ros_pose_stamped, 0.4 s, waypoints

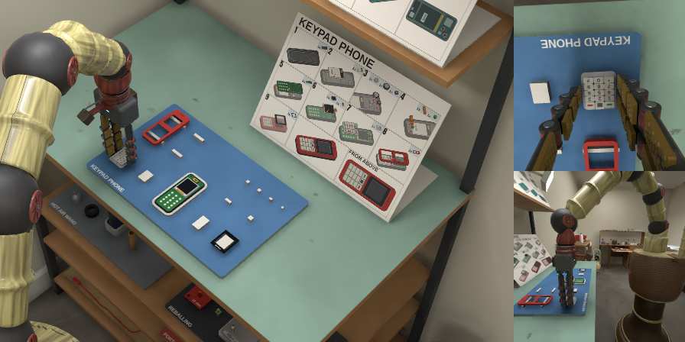R 579 403 43, 0 0 -100, -3 100 0, 45. Camera -156 -689 1502, 48 44 -76, 70 -71 3
pose: {position: {x: 0.5785, y: 0.4035, z: 0.0432}, orientation: {x: 0.013, y: -1.000, z: 0.001, w: 0.002}}
gripper: {position: 0.0446}

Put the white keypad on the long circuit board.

pose: {position: {x: 0.5783, y: 0.4026, z: 0.0422}, orientation: {x: 0.013, y: -1.000, z: -0.003, w: 0.001}}
gripper: {position: 0.0336}
